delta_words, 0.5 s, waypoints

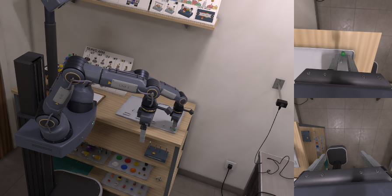R 92 776 975, 0 100 0, -23 0 -97, 110. L 327 1101 1468, 0 100 0, -37 0 -93, 26. Base. Camera 1136, 7 52 85, 99 -13 0

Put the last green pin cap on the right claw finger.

R right 0 L down 14 tipaway 0 B500500500
